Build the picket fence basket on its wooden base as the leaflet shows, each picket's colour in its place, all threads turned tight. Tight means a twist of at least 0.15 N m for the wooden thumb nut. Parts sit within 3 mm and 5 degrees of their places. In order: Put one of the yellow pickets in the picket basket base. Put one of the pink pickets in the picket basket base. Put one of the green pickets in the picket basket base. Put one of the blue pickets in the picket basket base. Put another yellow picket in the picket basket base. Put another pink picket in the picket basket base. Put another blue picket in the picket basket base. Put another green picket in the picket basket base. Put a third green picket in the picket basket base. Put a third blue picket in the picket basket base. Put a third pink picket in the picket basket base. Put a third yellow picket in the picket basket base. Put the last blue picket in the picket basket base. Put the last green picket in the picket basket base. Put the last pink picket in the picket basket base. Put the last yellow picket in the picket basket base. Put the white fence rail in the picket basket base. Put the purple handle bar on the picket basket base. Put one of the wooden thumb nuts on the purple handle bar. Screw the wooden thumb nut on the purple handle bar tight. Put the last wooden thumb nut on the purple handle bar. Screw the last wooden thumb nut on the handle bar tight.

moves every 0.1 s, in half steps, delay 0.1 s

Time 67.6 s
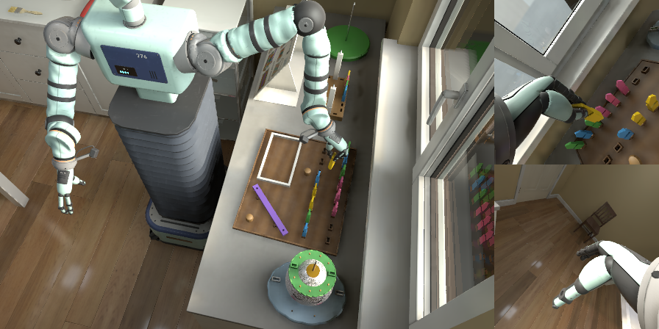C558 R367774397500600500477500403081t513490603i518589604m503590605e337775468 L571790439500600499410500544003t513471605i518457606m504454605e540678478

B499500501
B492498510
B479494527
B466490543
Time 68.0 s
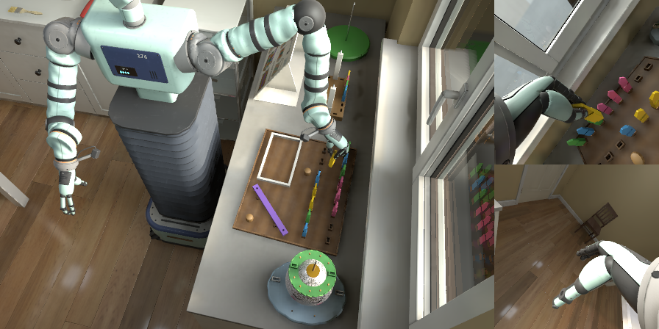C558 R370775397500600501480501402081t513490603i518589604m503590605e338775468 L572790444500600500409500542003t513471605i518457606m504454605e541678481

B458487554
B454486558
L496496506 B457487554
B465490544
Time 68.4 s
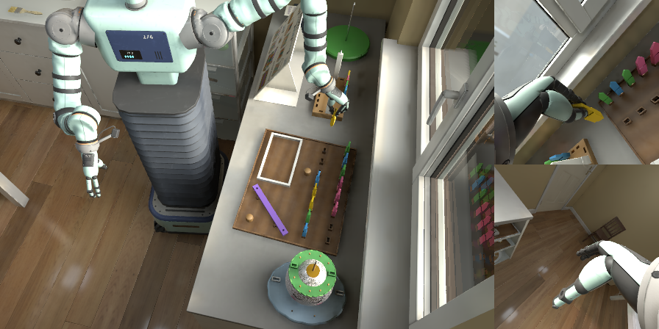C558 R386773414500600499496499400081t513490603i518589604m503590605e342775475 L577789493500600499404500527003t513471605i518457606m504454605e540678519

B478494529
hold
hold
hold
